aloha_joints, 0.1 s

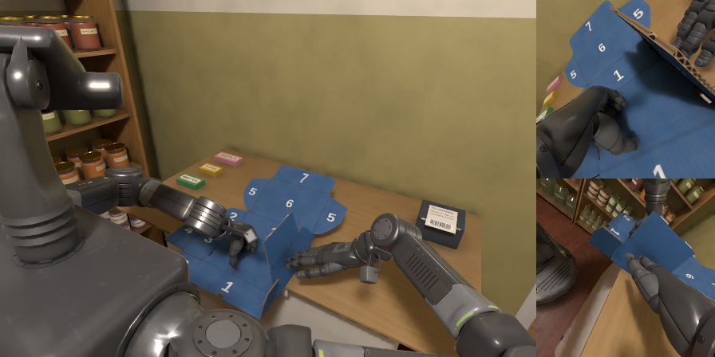R joints 80 67 -82 107 115 -63 -57, 403 -230 901, 0 3 -100, 3 100 3, 29, tips 55 104 74, 27 143 96, 3 153 102, -18 145 97, -40 120 89. L joints 75 22 -86 122 36 -99 93, 403 6 881, 0 -1 -100, -100 1 0, 60, tips 15 -12 124, 21 -86 125, 4 -87 125, -12 -86 122, -27 -88 109. Torso joints 268. Base. Camera -98 -350 1469, 76 43 -49, 49 -87 1
[1.311, 0.384, -1.507, 2.125, 0.636, -1.728, 1.624, 0.62, 0.015, -0.012, 0.124, 0.021, -0.086, 0.125, 0.004, -0.087, 0.125, -0.012, -0.086, 0.122, -0.027, -0.088, 0.109, 1.390, 1.163, -1.438, 1.862, 2.008, -1.101, -1.000, 0.30, 0.055, 0.104, 0.074, 0.027, 0.143, 0.096, 0.003, 0.153, 0.102, -0.018, 0.145, 0.097, -0.040, 0.120, 0.089, 0.268, 0.000, 0.000, 0.000]

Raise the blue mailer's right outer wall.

[1.299, 0.383, -1.516, 2.114, 0.645, -1.720, 1.620, 0.63, 0.015, -0.009, 0.124, 0.021, -0.085, 0.126, 0.004, -0.086, 0.125, -0.012, -0.086, 0.122, -0.028, -0.088, 0.109, 1.454, 1.126, -1.475, 1.892, 1.947, -1.114, -0.894, 0.32, 0.056, 0.104, 0.074, 0.027, 0.144, 0.096, 0.003, 0.156, 0.098, -0.018, 0.145, 0.097, -0.040, 0.123, 0.085, 0.267, 0.000, 0.000, 0.000]
